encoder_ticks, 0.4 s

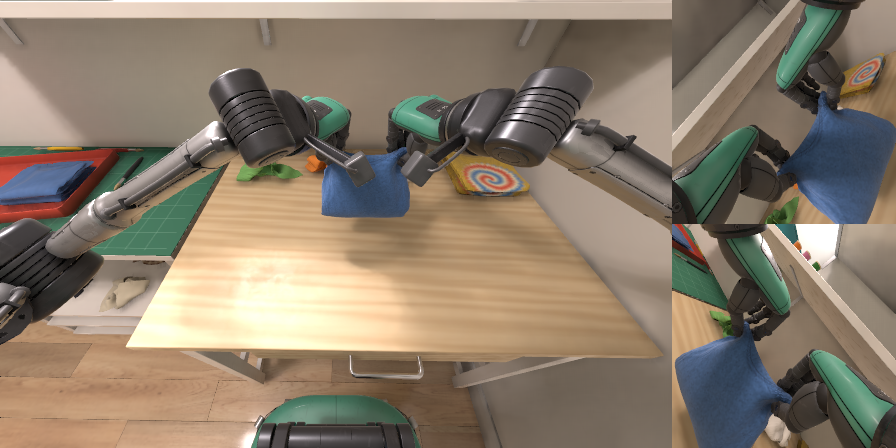R joints 71 57 -51 131 40 -67 35, 535 -111 231, 47 0 -88, 76 50 41, 5, tips 15 29 124, 23 51 126, 3 48 126, -13 47 122, -28 49 110. L joints 73 33 -56 125 27 -81 38, 535 8 230, 47 0 -88, -77 49 -41, 5, tips 17 -35 124, 22 -57 126, 8 -53 128, -13 -47 122, -28 -49 109. Torso joints 191. Base. Head 0 38. Camera 168 0 454, 66 0 -75, 0 -100 0
2856,2693,1469,3544,2501,1288,2442,5,15,29,124,23,51,126,3,48,126,-13,47,122,-28,49,110,2881,2429,1409,3469,2350,1130,2484,5,17,-35,124,22,-57,126,8,-53,128,-13,-47,122,-28,-49,109,191,0,0,2048,2049,2480

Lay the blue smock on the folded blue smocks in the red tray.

2859,2690,1467,3543,2500,1284,2441,0,18,60,112,19,31,116,5,39,121,-13,47,122,-28,49,110,2879,2435,1411,3472,2352,1133,2482,0,19,-67,110,20,-38,118,5,-39,120,-13,-47,122,-28,-49,109,191,0,13,2048,2048,2480
